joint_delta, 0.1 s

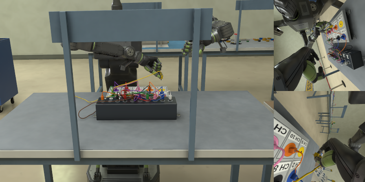R joints 89 -1 -107 111 -107 16 128, 231 247 132, 32 69 -65, -91 42 0, 2, tips 18 35 124, 16 59 125, 7 45 62, -10 42 56, -22 42 51. L joints 37 94 -36 94 160 -81 -157, 398 371 271, 67 -56 -49, 64 77 0, 13, tips 18 -27 106, 17 -67 108, 6 -43 74, -10 -40 66, -22 -39 59. Torso joints 453. Base. Camera 1732 176 530, -95 -4 -31, -3 100 -2

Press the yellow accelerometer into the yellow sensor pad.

R486500498496484505502498t499513496i502488496m500500500r500501499l500500500 L500500499499501499498499t500500500i500499500m500500499r500500500l500500500 B500500500
